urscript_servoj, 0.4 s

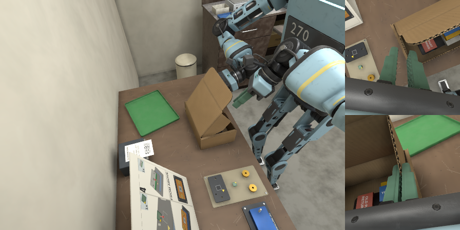R joints 58 32 -100 122 -26 -95 100, 412 -101 931, 94 -1 -35, -3 -100 -4, 2. L joints 93 42 -94 138 47 -84 61, 387 117 1046, 57 -14 -81, -53 -81 -24, 16. Torso joints 513. Base. Camera 643 529 1505, -5 -68 -74, -97 19 -11
servoj([1.0099, 0.5563, -1.7491, 2.1378, -0.4470, -1.6501, 1.7508]) # right
rq_move(251) # right
servoj([1.6293, 0.7379, -1.6324, 2.4163, 0.8123, -1.4743, 1.0716]) # left
rq_move(218) # left
set_torso([0.513])
set_base([0.000, 0.000, 0.0000])

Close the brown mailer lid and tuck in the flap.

servoj([1.0086, 0.5561, -1.7473, 2.1361, -0.4411, -1.6494, 1.7525]) # right
rq_move(255) # right
servoj([1.7794, 0.6954, -1.5942, 2.2847, 1.1363, -1.4216, 0.7039]) # left
rq_move(212) # left
